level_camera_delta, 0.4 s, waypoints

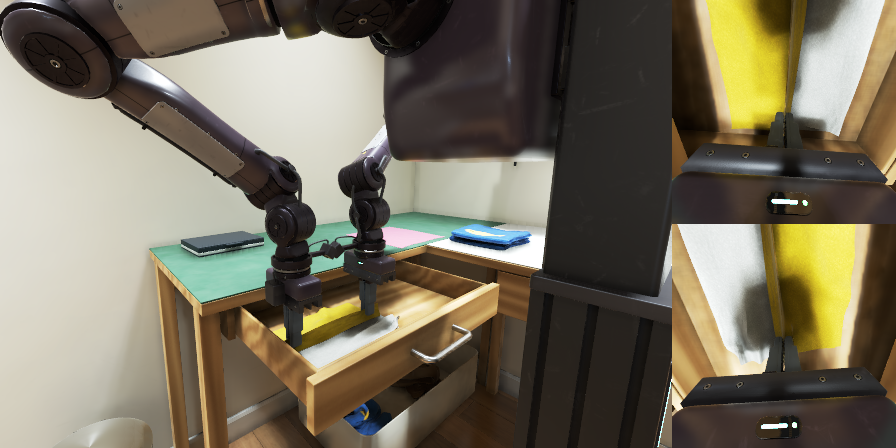R 69 296 630, 0 100 0, -64 0 77, 2. L -75 296 508, 0 100 0, 64 0 -77, 2. Base. Camera 1031, 0 17 99, 100 0 0

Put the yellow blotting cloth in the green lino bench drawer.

R500500500500500500501 L501500501500500500501
